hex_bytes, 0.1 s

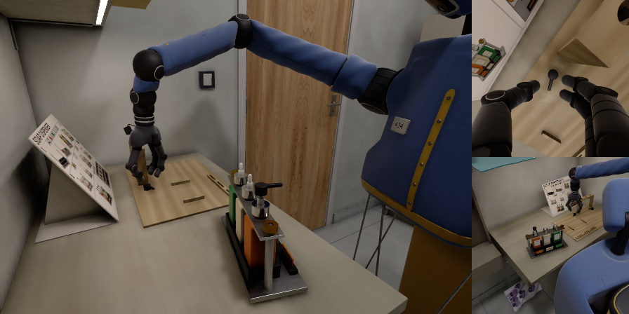R -306 327 808, -9 99 7, 47 -2 88, 38, tips 0 -31 177, 15 30 178, -15 29 178. Base. Camera 401, 0 31 95, 100 0 0

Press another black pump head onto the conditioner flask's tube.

82180A83480380780BBFD800800800800800800800800800800800800
